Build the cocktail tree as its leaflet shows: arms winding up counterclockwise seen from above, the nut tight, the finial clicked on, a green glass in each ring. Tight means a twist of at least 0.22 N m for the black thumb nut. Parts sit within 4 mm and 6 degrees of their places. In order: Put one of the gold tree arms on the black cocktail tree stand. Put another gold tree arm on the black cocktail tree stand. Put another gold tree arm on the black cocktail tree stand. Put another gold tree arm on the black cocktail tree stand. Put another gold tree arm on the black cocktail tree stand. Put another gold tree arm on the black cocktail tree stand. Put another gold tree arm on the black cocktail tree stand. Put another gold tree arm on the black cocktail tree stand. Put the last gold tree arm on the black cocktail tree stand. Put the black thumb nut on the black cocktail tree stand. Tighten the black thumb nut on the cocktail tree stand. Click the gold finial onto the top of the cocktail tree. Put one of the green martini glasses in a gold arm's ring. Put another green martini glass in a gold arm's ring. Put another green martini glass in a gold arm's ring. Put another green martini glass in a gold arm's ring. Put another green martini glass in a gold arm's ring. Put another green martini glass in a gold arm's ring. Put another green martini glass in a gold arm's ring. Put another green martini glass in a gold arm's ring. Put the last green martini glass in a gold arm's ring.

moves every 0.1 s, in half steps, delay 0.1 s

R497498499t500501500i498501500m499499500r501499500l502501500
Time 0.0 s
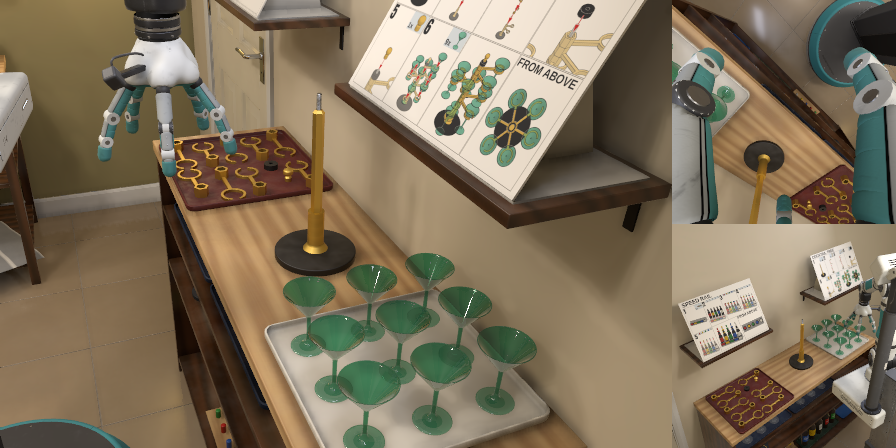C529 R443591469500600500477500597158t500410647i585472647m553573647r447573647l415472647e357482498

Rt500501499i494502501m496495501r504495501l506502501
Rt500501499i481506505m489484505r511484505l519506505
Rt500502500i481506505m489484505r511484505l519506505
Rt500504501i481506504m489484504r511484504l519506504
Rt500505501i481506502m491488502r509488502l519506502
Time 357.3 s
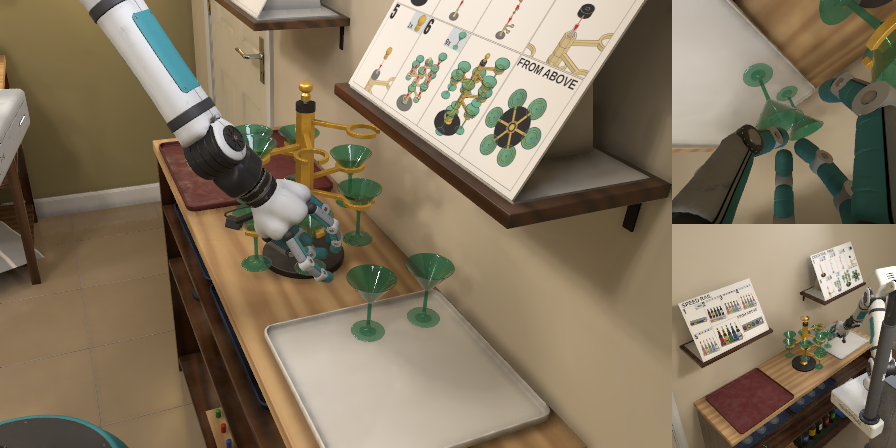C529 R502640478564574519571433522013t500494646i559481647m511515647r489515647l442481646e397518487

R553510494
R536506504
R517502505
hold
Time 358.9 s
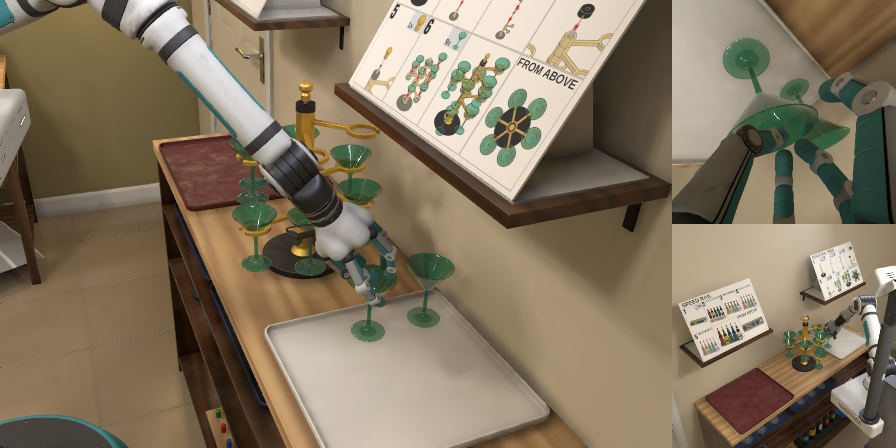C529 R523651479557581514579441519013t500494646i559481647m511515647r489515647l442481646e410535489

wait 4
R496498501
hold
R496496501
hold
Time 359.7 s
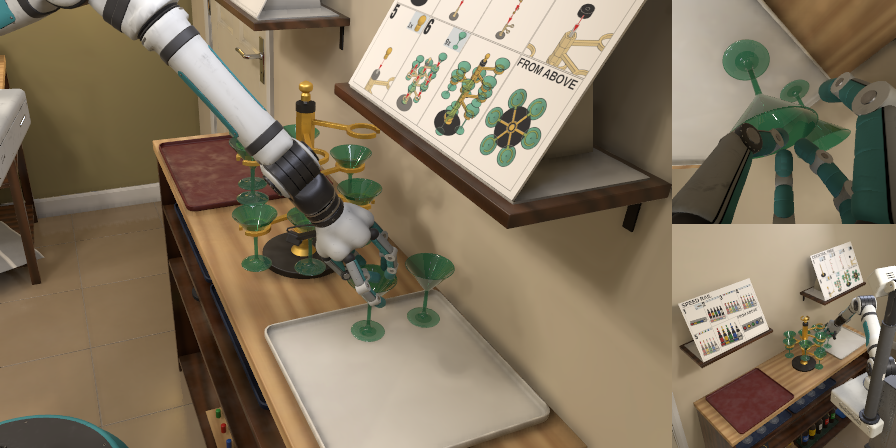C529 R523651479557581514579441519013t500494645i559481647m511515647r489515647l442481646e410535489

hold
R498498501
Ri494502500l506502500
hold
Ri494502500
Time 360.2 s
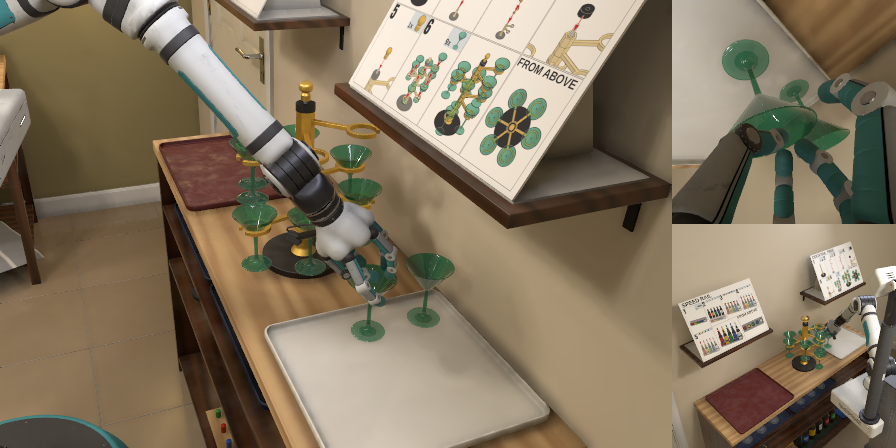C529 R523651479557581514579441519013t500493645i556482647m511515647r489515647l444482646e410535489

Ri494502500l505502501
Ri495501500l504502501
Ri495501500l504502500
Ri495501500l505502500
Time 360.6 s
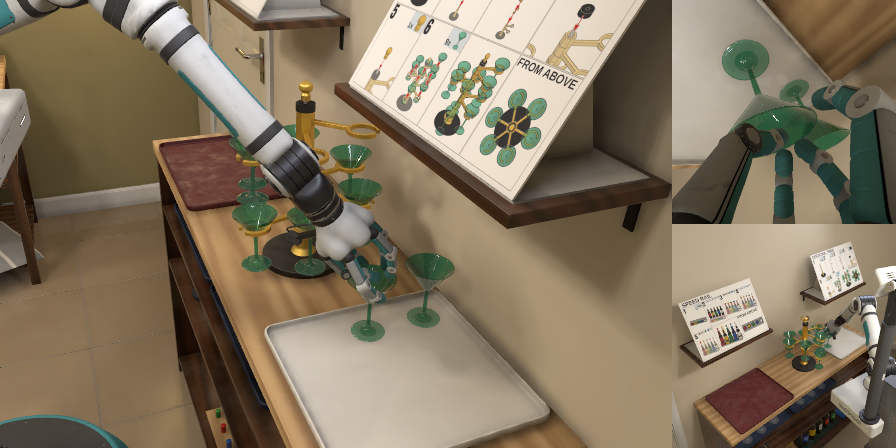C529 R523651479557581514579441519013t500493645i550484647m511515647r489515647l450484647e410535489

Ri495502500l505501500
Ri496502500l505501500
Ri496502500l505501500
Ri495502499l506501499
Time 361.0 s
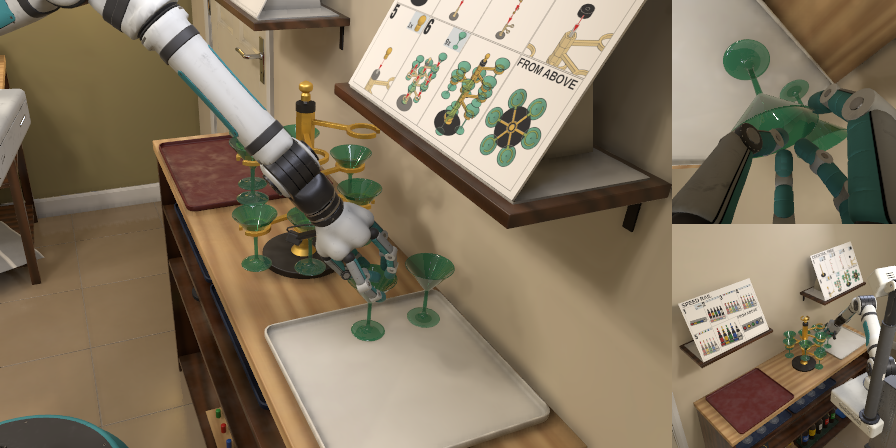C529 R523651479557581514579441519013t500493645i546485647m511515647r489515647l454485647e410535489

Ri494501499
Rl505501499
R496492499i494500499
R489484498
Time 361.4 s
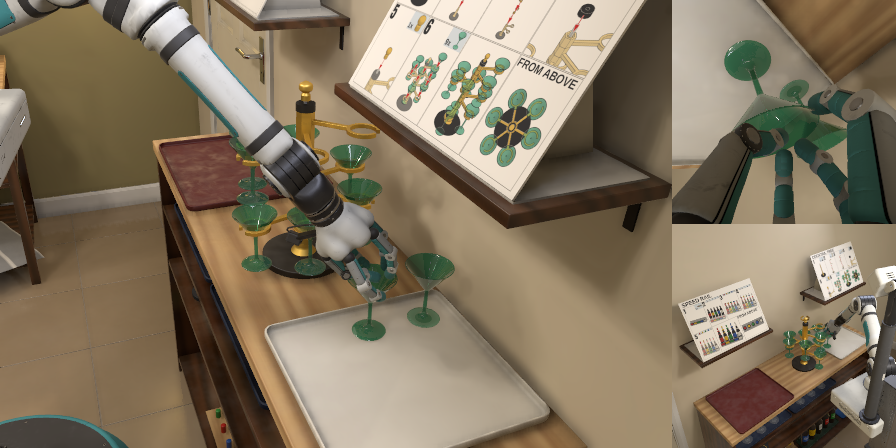C529 R523651479557581514579441519013t500493645i545486647m511515647r489515647l455485647e410535489

R478480491i493499499
R462482484
R460486483
R465490485
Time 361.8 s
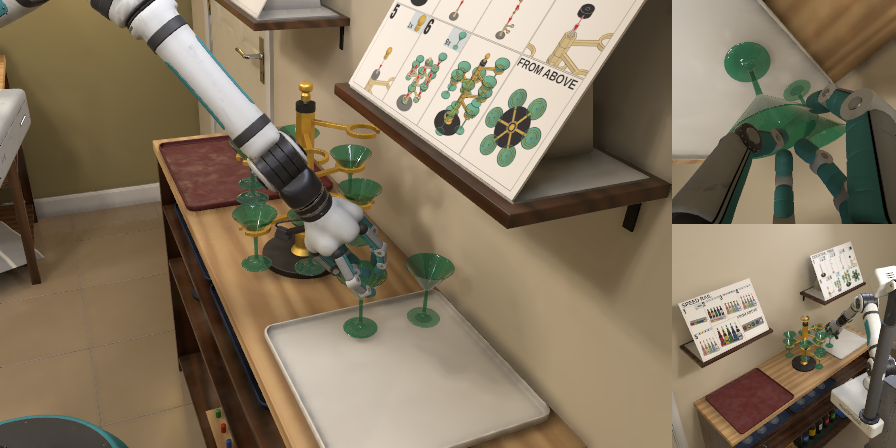C529 R517648477558581514578441519013t500493645i545484647m511515647r489515647l454485647e407531489

R478494491
hold
R496498499
hold
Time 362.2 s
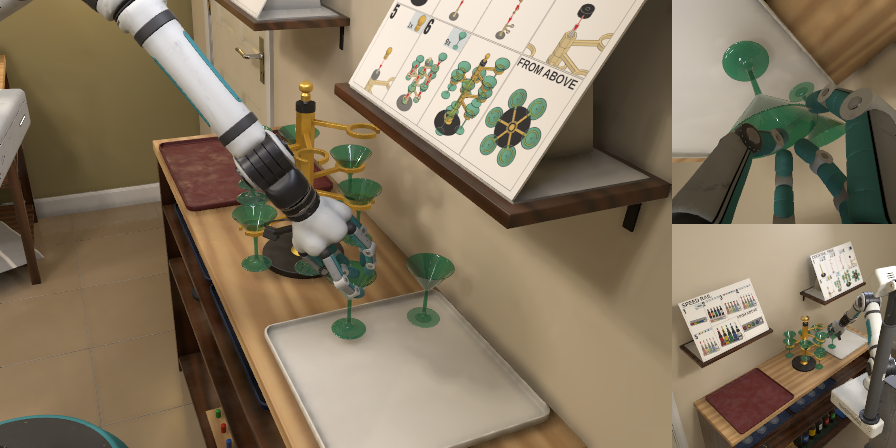C529 R514647475558581514578441519013t500493645i545484647m511515647r489515647l454485647e405528487

hold
R488480502501502502500
R479462506501506502500
R470440511498508501500
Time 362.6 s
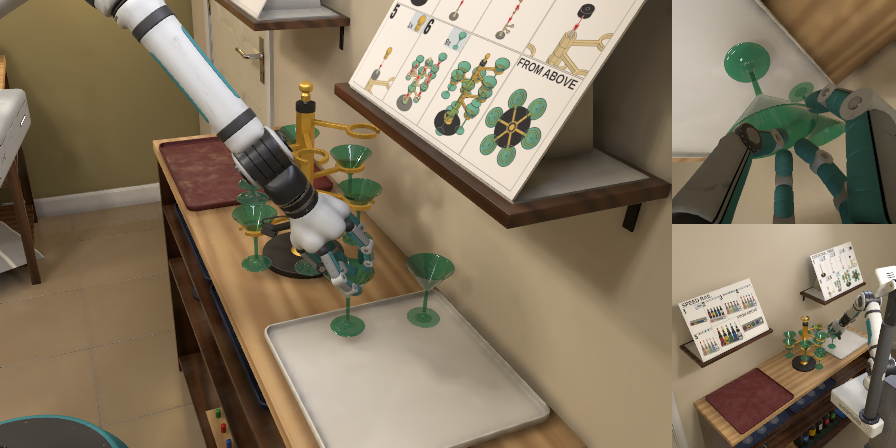C529 R513644475557581513579441517013t500493645i545484647m511515647r489515647l454485647e404526488

R462426514499510503500
R461414514501510502500
R459412517501510502500
R459412517499510503500
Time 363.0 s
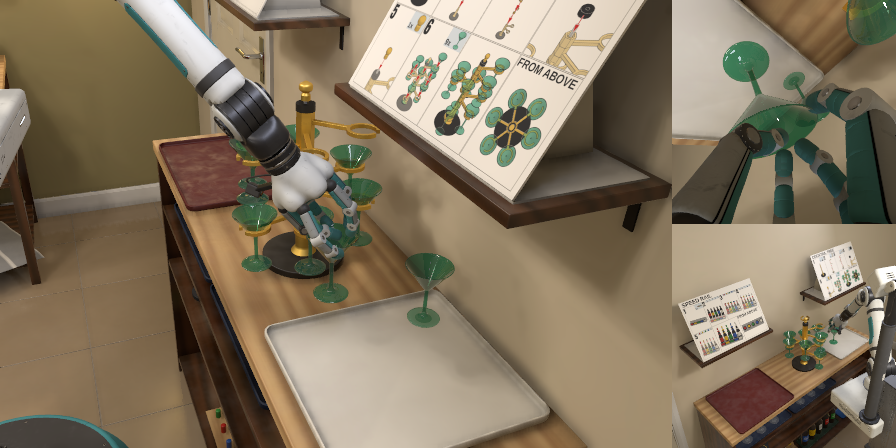C529 R505628478557581509581442512013t500493645i545484647m511515647r489515647l454485647e394514492

R460412519499512503500
R461412521499512503500
R463412522499512503500
R466410523501512502500
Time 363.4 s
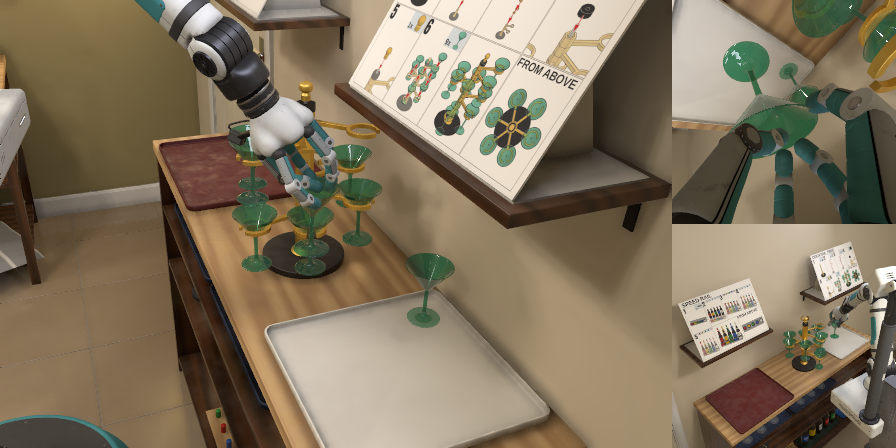C529 R497609482557582503582443505013t500493645i545484647m511515647r489515647l454485647e380502498

R469410526501512502500
R472410527499512503500
R476410532499514503500
R481412537498514501500
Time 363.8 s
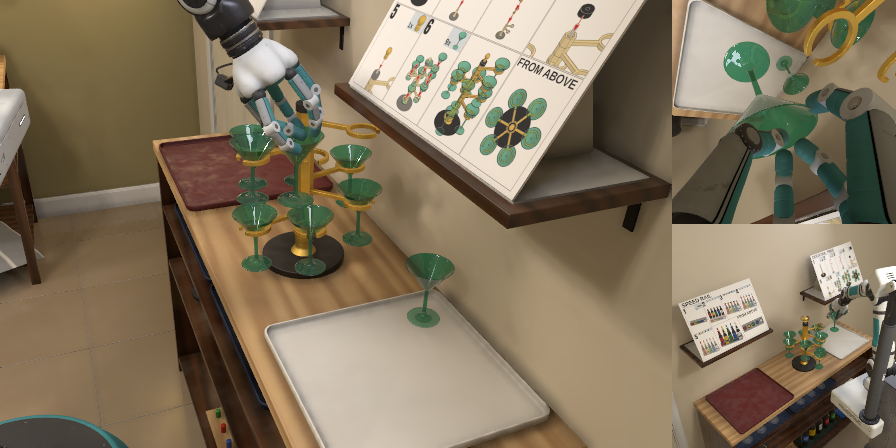C529 R490590488556583497583444497013t500493645i545484647m511515647r489515647l454485647e365495503

R488414543498514501500
R498418552498514501500
R507424559500516500500
R518436566502516499500
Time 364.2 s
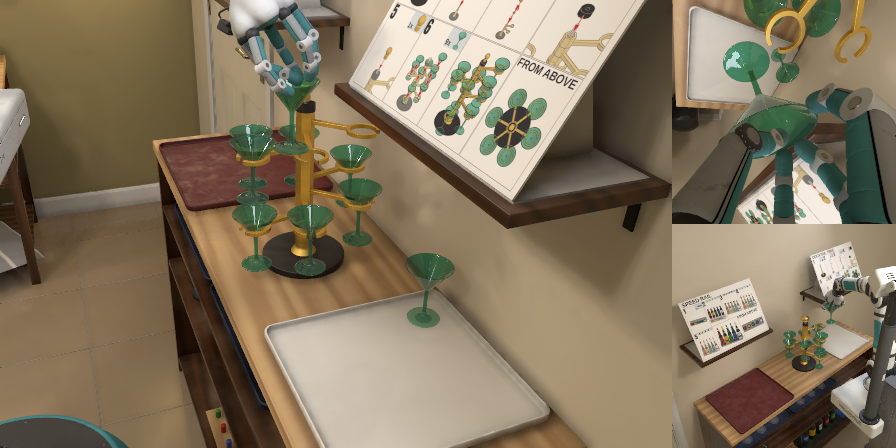C529 R489571499555583490582444489013t500493645i544484647m511515647r489515647l454485647e356492507

R526448571504518499500
R534464577506518498500
R541476579506516498500
R546490579508516497500
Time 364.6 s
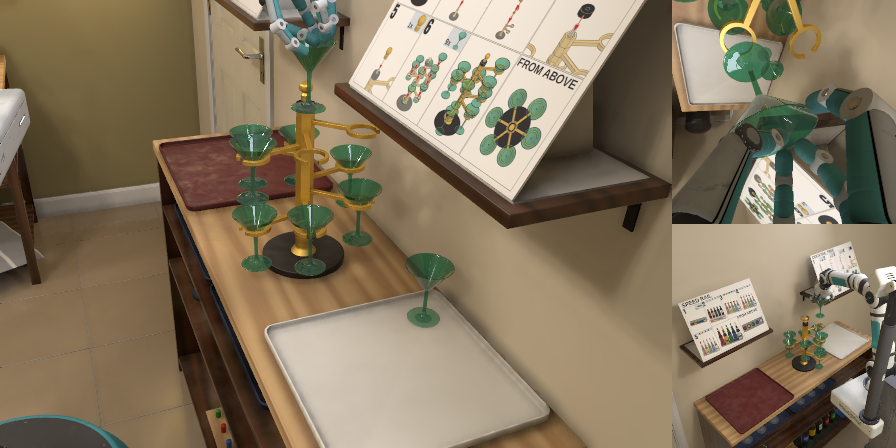C529 R496561515554583485579444477013t500493645i544484647m511515647r489515647l454485647e361493511

R549502576511516496500
R550510573511516496500
R551518571509516497500
R554528567509518497500
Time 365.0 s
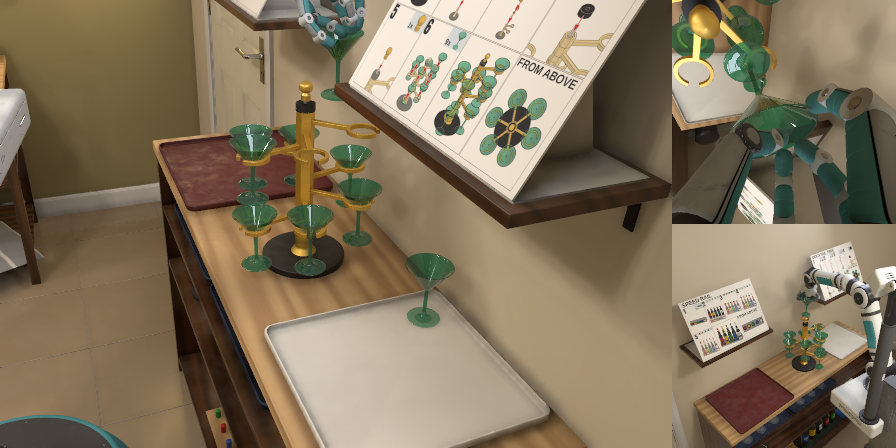C529 R507563532554583483574444463013t500493645i544484647m511515647r489515647l454485647e373499517

R555538559508522499500
R551554545504526505500
R546568528501528508500
R540574505495528510500
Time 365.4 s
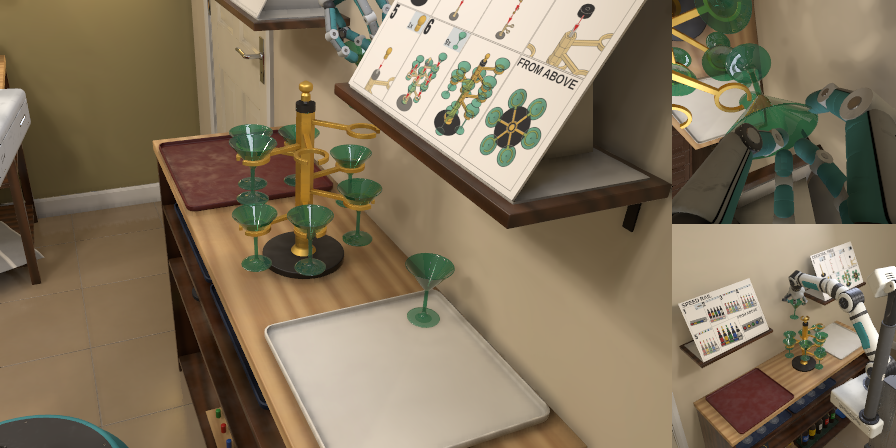C529 R519573544548585477567448448013t500493645i544484647m511515647r489515647l454485647e390511525

R529574485494528513500
R522560473493522511500
R517542466494516506500
R510520464
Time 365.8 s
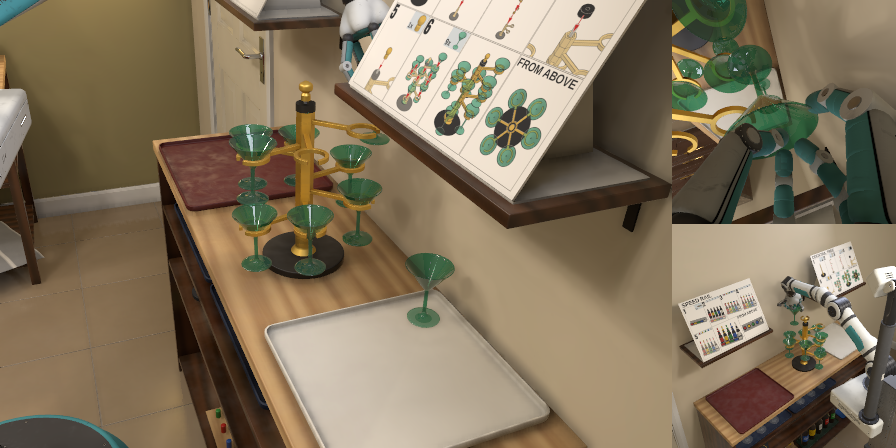C529 R526588541535587465561451438013t500493645i544484647m511515647r489515647l454485647e405529531

R506504464
R502496476
R499498492500500500500
hold
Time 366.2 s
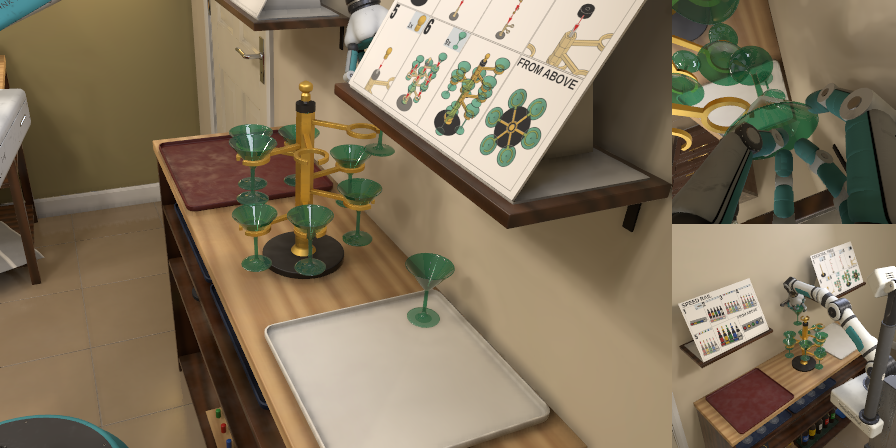C529 R527590535534587464560450437013t500493645i544484647m511515647r489515647l454486647e408532529

hold
hold
hold
R496496495
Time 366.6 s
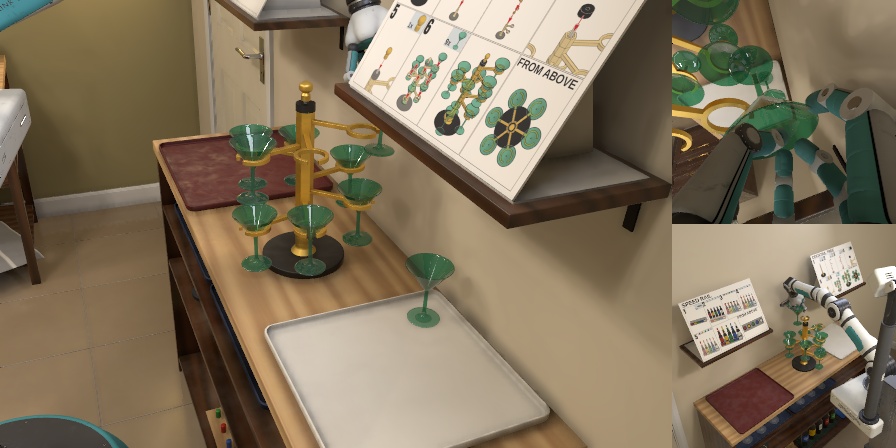C529 R528590535534587464560450437013t500493645i544484647m511515647r489515647l454486647e408533529

R497496492
hold
hold
hold
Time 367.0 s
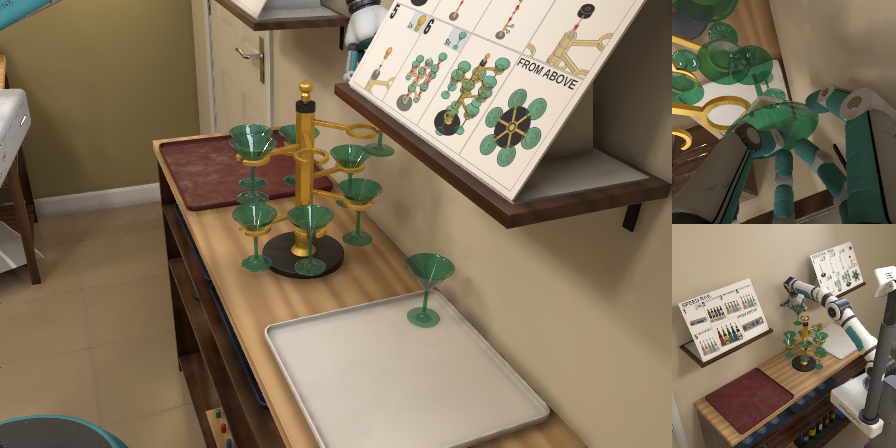C529 R528590535534587464560450437013t500493645i544484647m511515647r489515647l454486647e408532529

R498498484
R501496468
R501496457501500497500
R501496455
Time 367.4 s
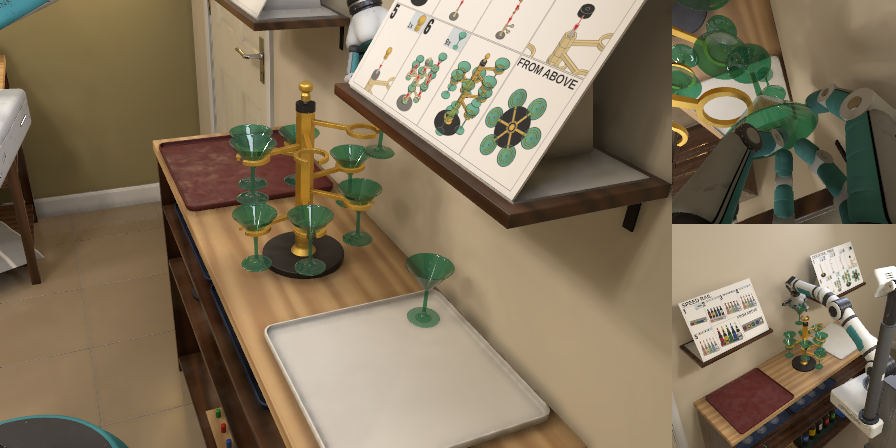C529 R528590531534587464560450437013t500493645i544484647m511515647r489515647l454486647e408532528

R491496458
R482498468502500499500
R469498486
R462498501
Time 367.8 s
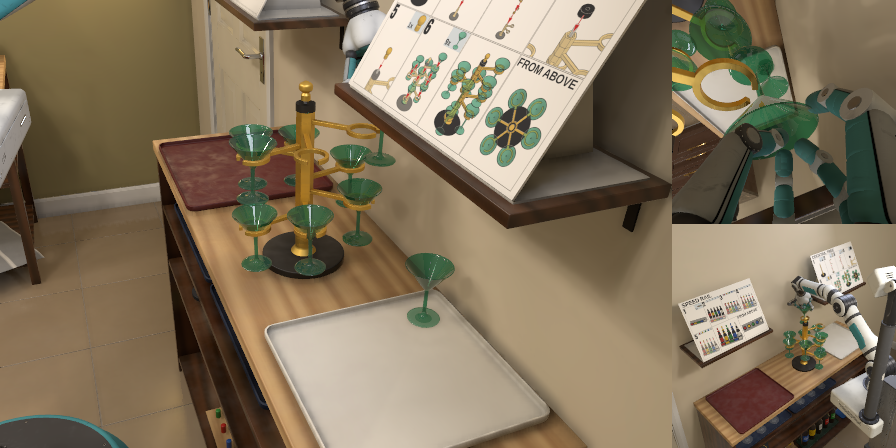C529 R526590523535587465559450437013t500493645i544484647m511515647r489515647l454486647e405526524

R461504510
R465512510
R479518508
R491522503
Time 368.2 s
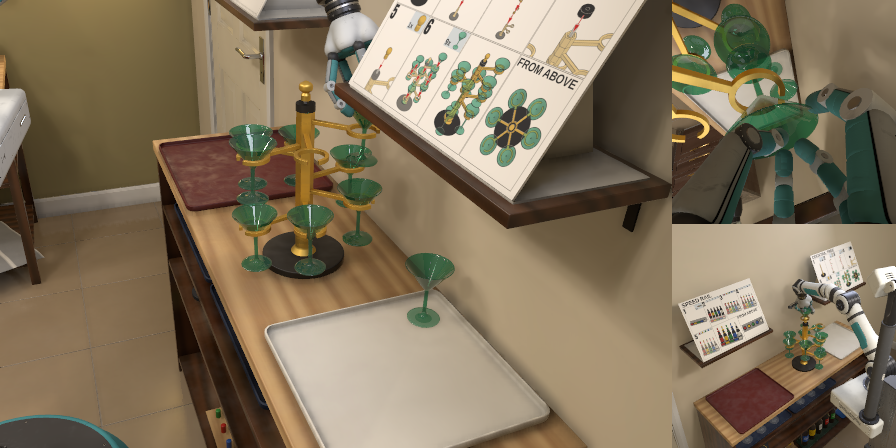C529 R519592526535587465559450437013t500493645i544484647m511515647r489515647l454486647e399519523

R496514499
hold
hold
hold
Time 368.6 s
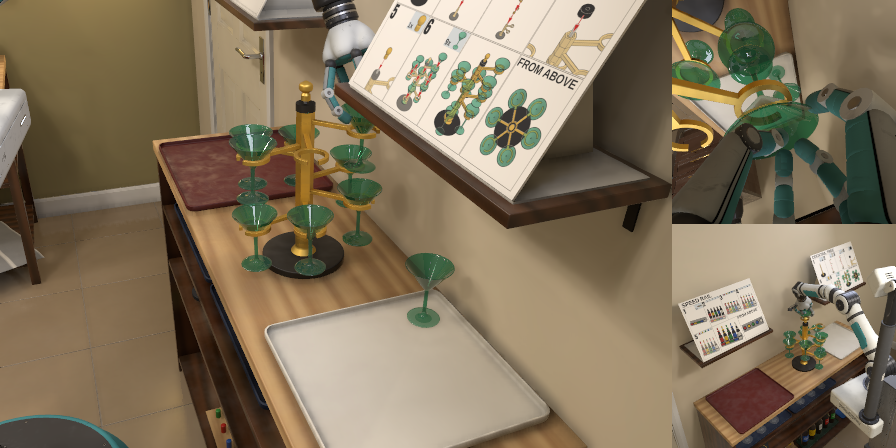C529 R518595526535587464559450437013t500493645i544484647m511515647r489515647l454486647e399519524

hold
R499504496
R499512496
R497514497
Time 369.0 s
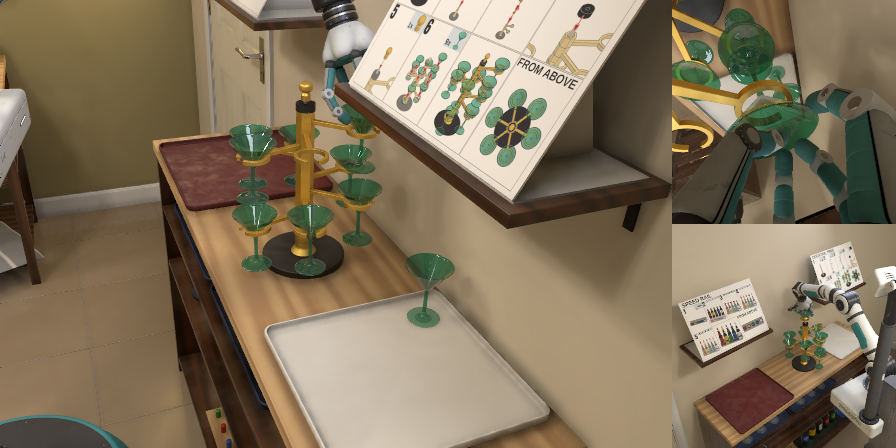C529 R518596526535587465559450437013t500493645i544484647m511515647r489515647l454486647e399519524

R497510497
R497506497
hold
hold
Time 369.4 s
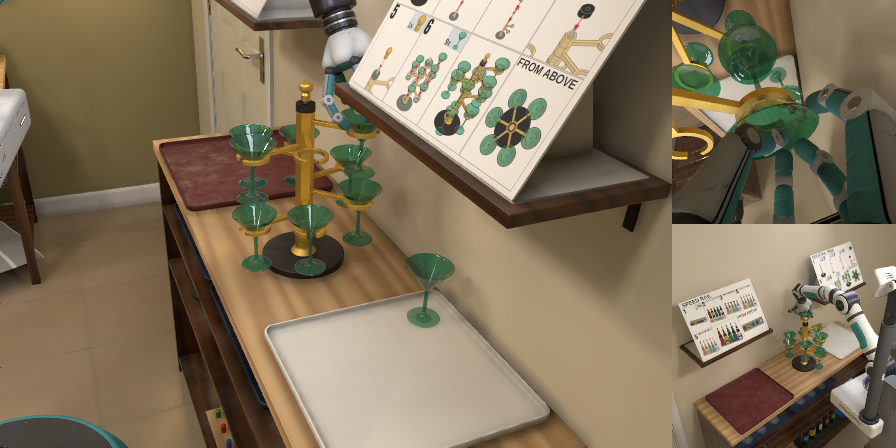C529 R518598526535587465559450437013t500493645i544484647m511515647r489515647l455486647e400519524

hold
Ri506498501l494498501
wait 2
Ri505499500l495498500
Ri504500500
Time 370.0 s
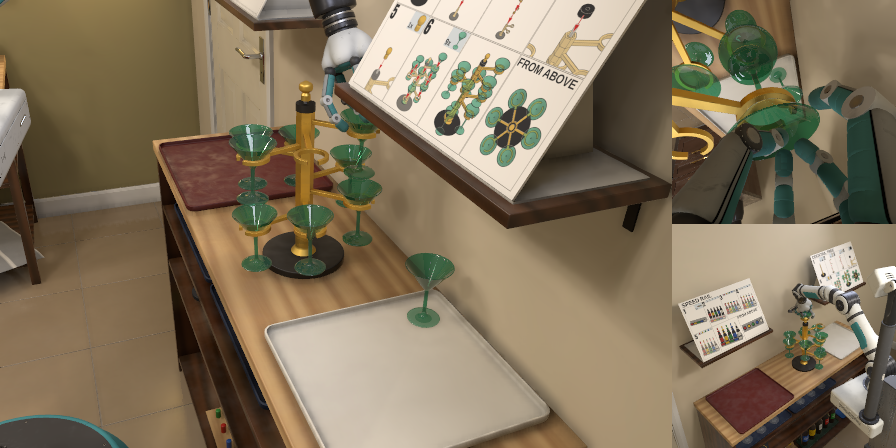C529 R518598526535587465559450437013t500493645i549482648m511515647r489515647l450484648e400519524

Ri504500500l497499500
Ri504500499l497499499
Rl497499499
Ri504500499l497499499
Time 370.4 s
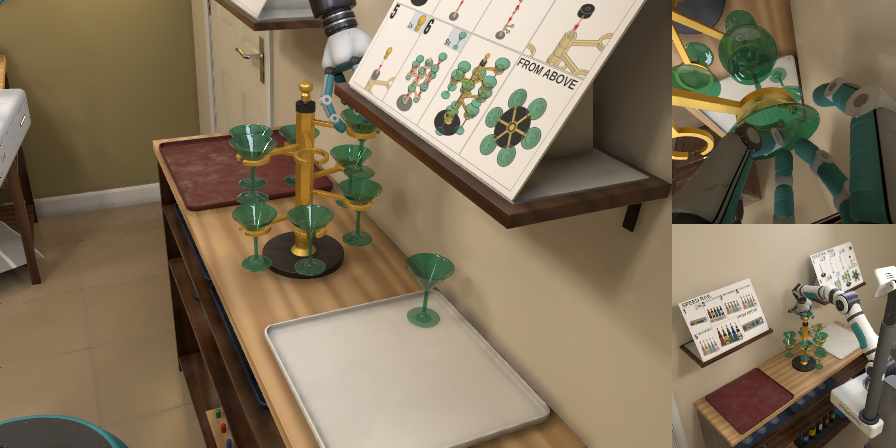C529 R518598526535587465559450437013t500494645i553482648m511515647r489515647l446483648e400519524

Ri504499500l496499500
Rt500501500i503499500l497499500
hold
R497496499t500500501
R494482502
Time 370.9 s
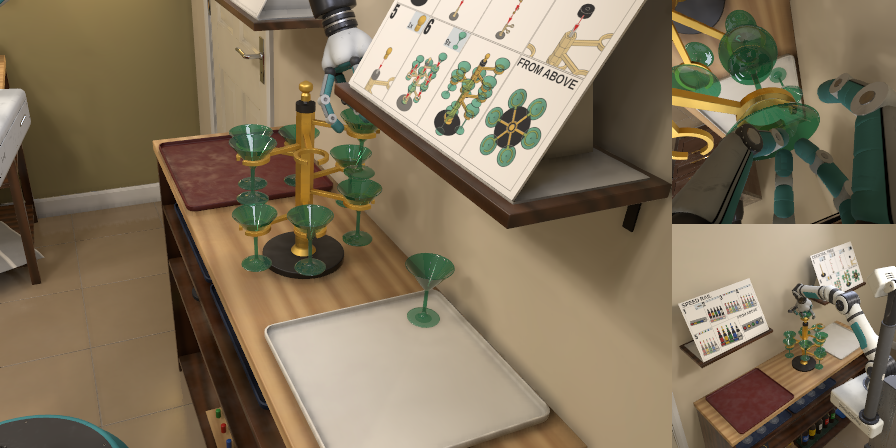C529 R518598526535587465559450437013t500494645i558481647m511515647r489515647l442481647e400519524

R487468505
R467458497503494501500
R446456486504486505500
R429460462506478506500
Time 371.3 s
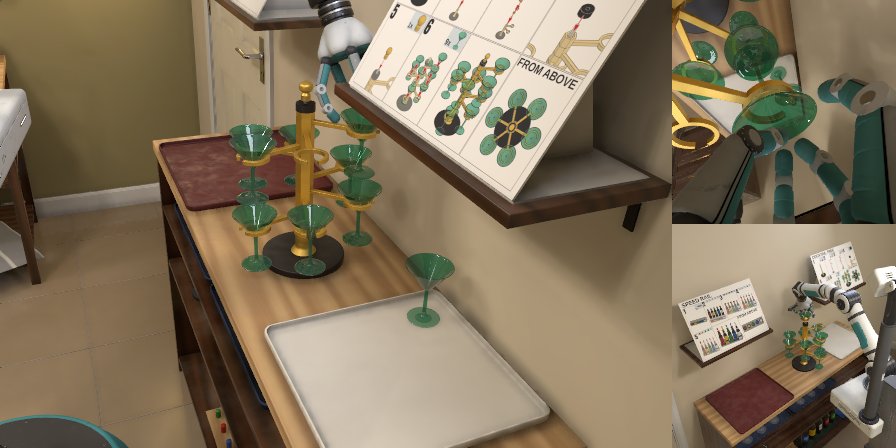C529 R515593527535587466561451437013t500494646i558481647m511515647r489515647l442481647e396515523

R422468443509472507500
R425480429509468507500
R433492422507466508500
R443506419506464506500
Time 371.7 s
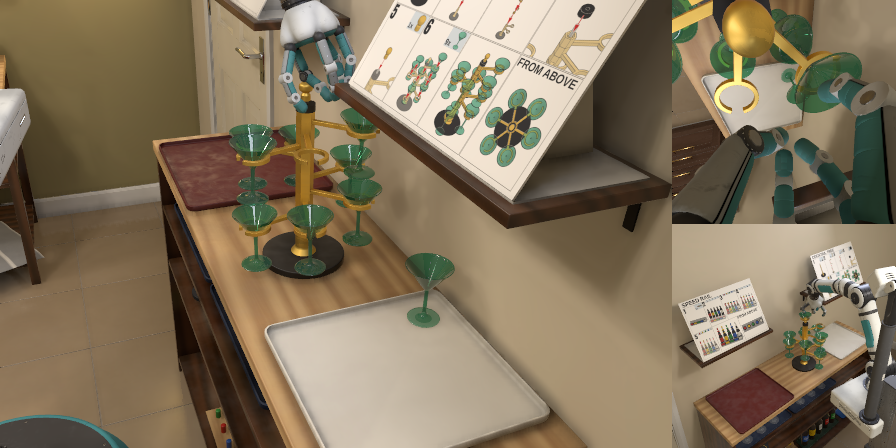C529 R499586516537590478574457449013t500493646i558481647m511515647r489515647l442481647e379501515

R455518416505464502500
R471532415504464499500
R489544417503464497500
R511554424502466495500
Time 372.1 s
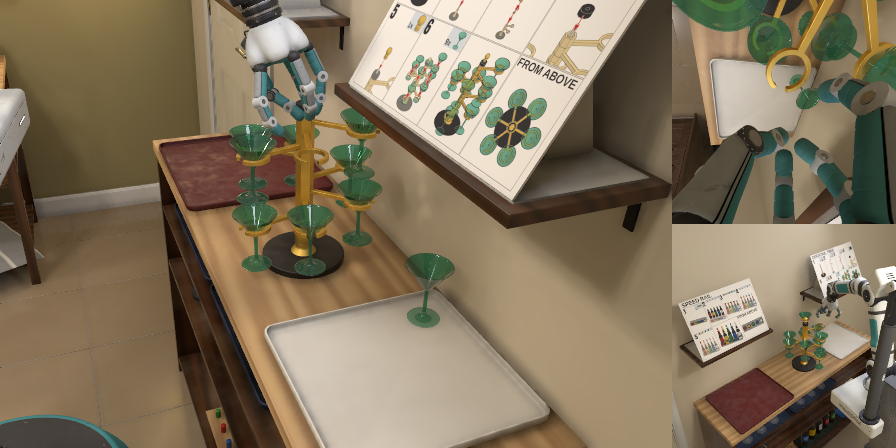C529 R489590499540591492586460469013t500494646i558481647m511515647r489515647l442481647e369496507

R531560433502468493500
R550562444504470492500
R562564454503470490500
R571568466502470489500
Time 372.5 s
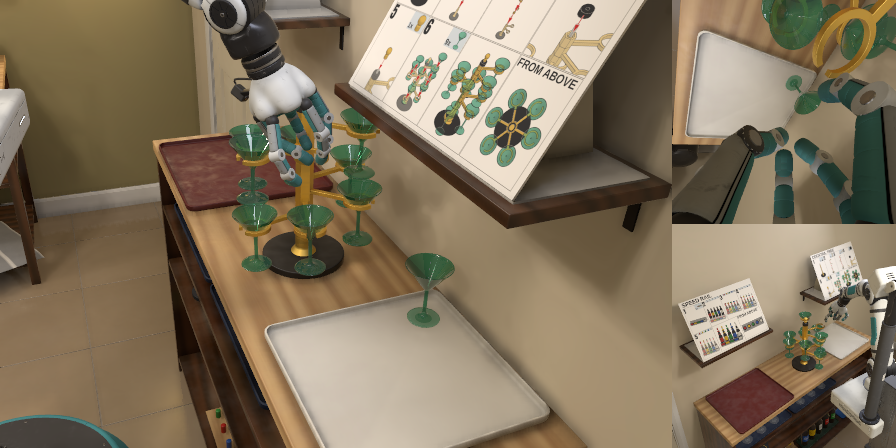C529 R496603485544590505590457490013t500494646i558481647m511515647r489515647l442481647e379501499

R572568476503470486500
R572568487503468484500
R572568493502466482500
R571566502499466481500
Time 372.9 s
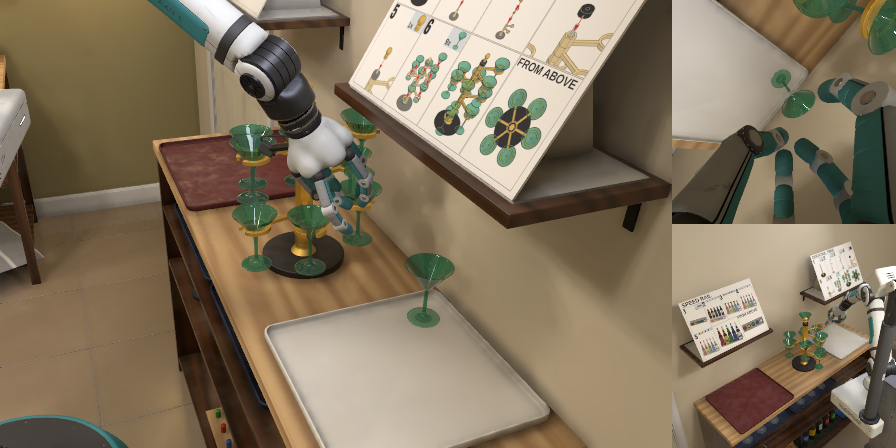C529 R512619479549585518585449509013t500494646i558481647m511515647r489515647l442481647e395515491

R569564509499468479500
R566560512499470479500
R562558513499472479500
R559552517499476479500
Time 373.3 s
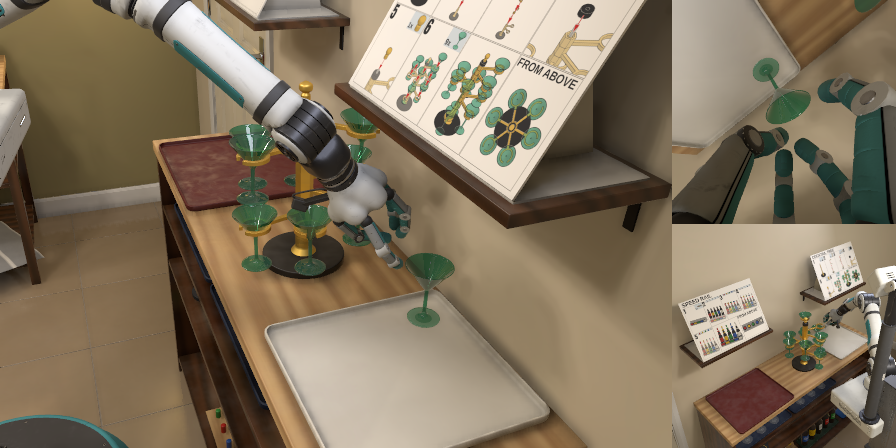C529 R528634480554578530573438529013t500494646i558481647m511515647r489515647l442481647e409534486

R554542519498480484500
R544524522498488490500
R532510523
R514500516
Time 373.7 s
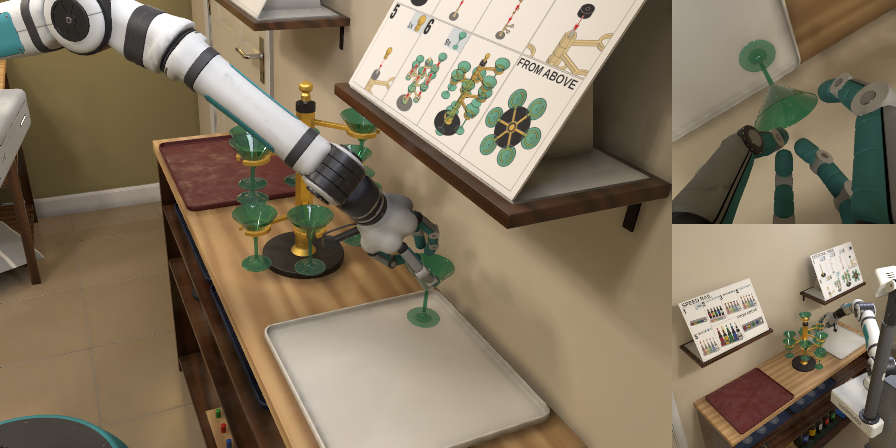C529 R540643483558573538561431539013t500494646i558481647m511515647r489515647l442481647e416551485

R503498508
hold
hold
hold
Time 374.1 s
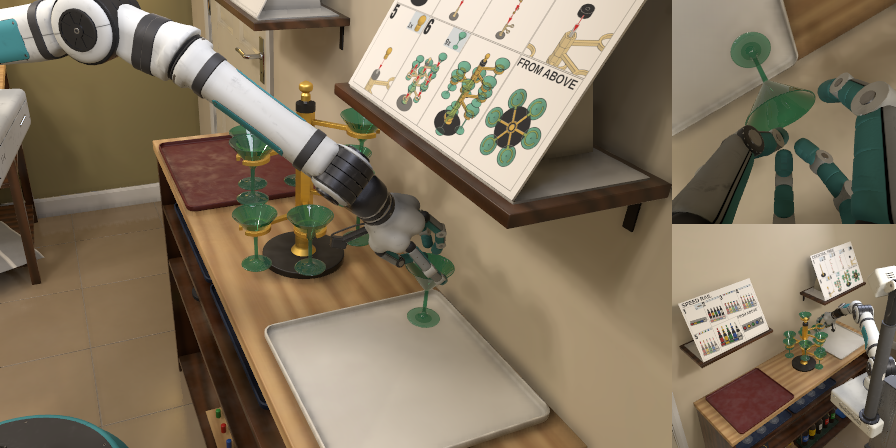C529 R542644485558572538560431539013t500494646i558481647m511515647r489515647l442481647e417553485

hold
R498496505
hold
hold
R498498501
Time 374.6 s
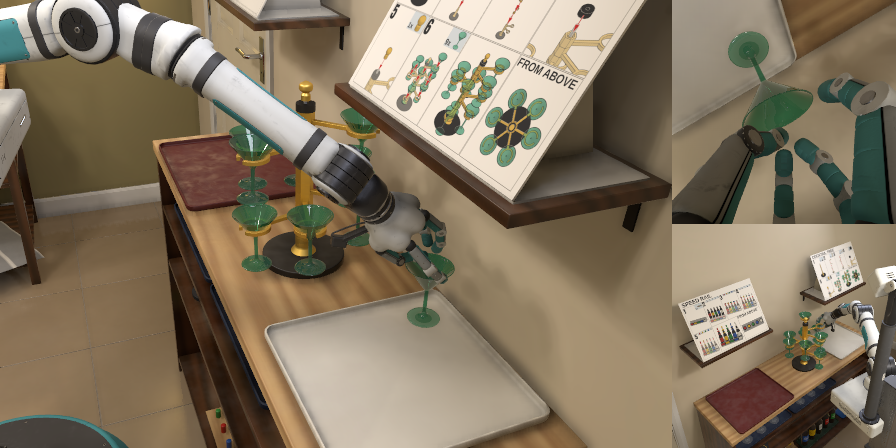C529 R543644486558572538560431539013t500494646i558481647m511515647r489515647l442481647e417553486

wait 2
R505504507499500503500
R512514515498500505500
R518520519495498508500
R519522518493498509500
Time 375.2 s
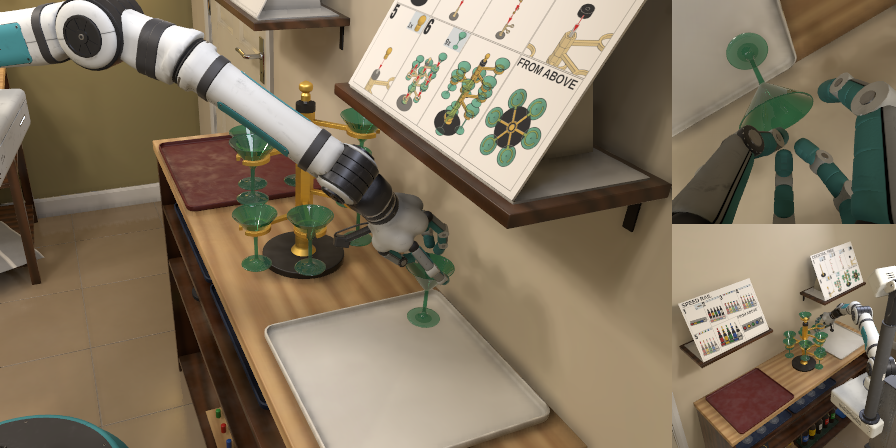C529 R544645487556574537562432540013t500494646i558481647m511515647r489515647l442481647e418557487

R516520515493500511500
R510518511493500511500
R504510505494500506500
hold
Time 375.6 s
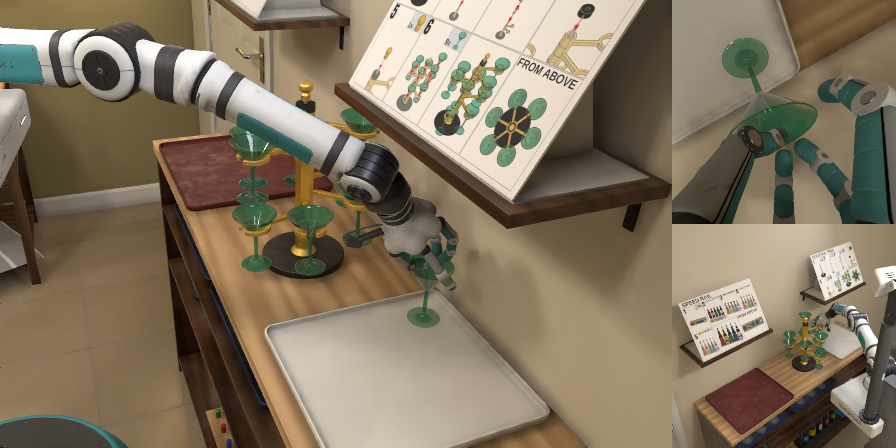C529 R548651490550580534567440544013t500494646i558481647m511515647r489515647l442481647e421570489

R498496501
hold
hold
Ri495502500l505502500
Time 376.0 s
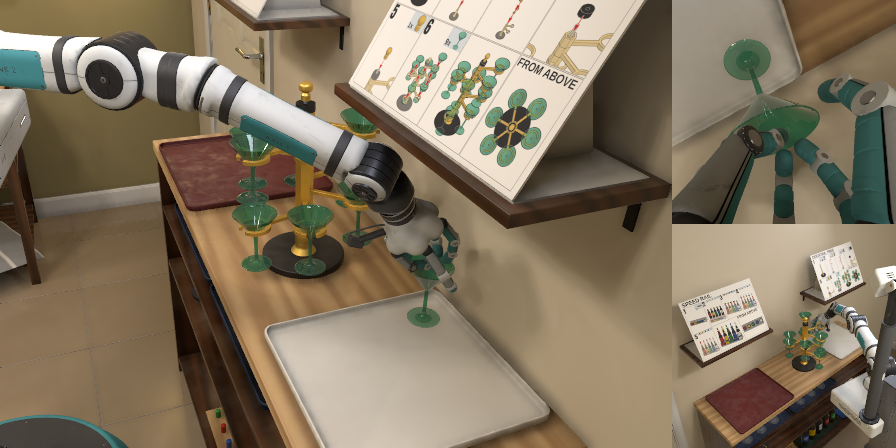C529 R548651490549581533567441545013t500494646i558481647m511515647r489515647l442481647e422571490

Ri494502500l506502500
Ri494502500l506502500
Ri494502500l506502500
Ri495502500l506502500
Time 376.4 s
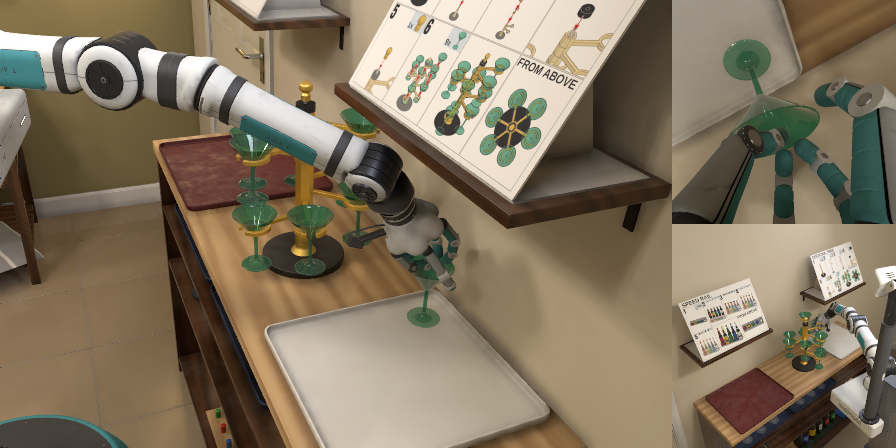C529 R548651490549581533567441545013t500494646i553483647m511515647r489515647l447483647e422571490

Ri495502500l505501500
Ri495502500l505501500
Ri495501500l505501500
Ri495501500l505502500
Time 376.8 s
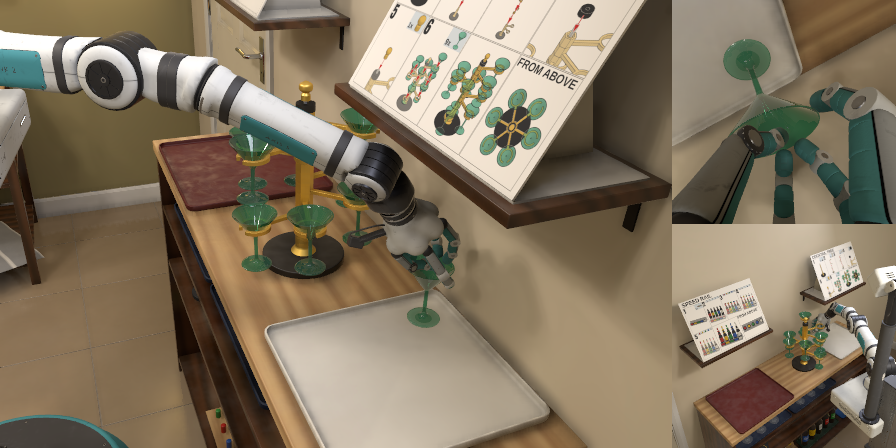C529 R548651490549581533567441545013t500494646i547485647m511515647r489515647l452484647e422571490

Ri495501500l505502500
Rt500500499i494502499l505502499
Rl506502499
Ri494502499l506501499
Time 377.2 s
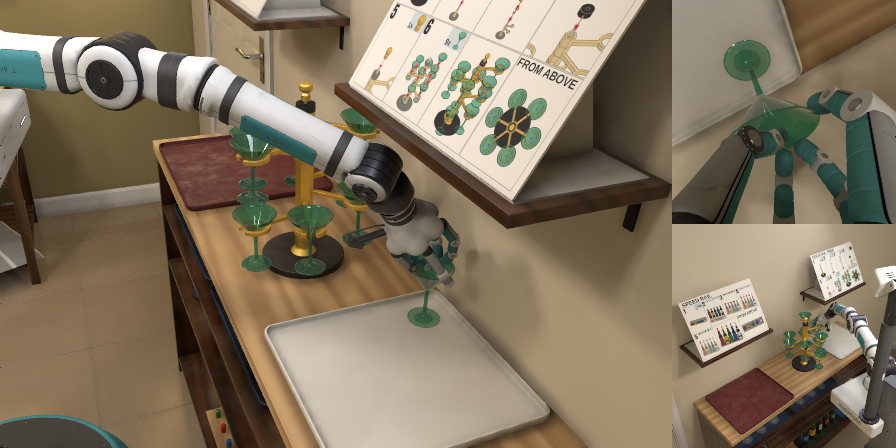C529 R548651490549581533567441545013t500494646i545486647m511515647r489515647l455486647e422571490

Ri494501499
Rl506500499
Ri494500499
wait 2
R490486497
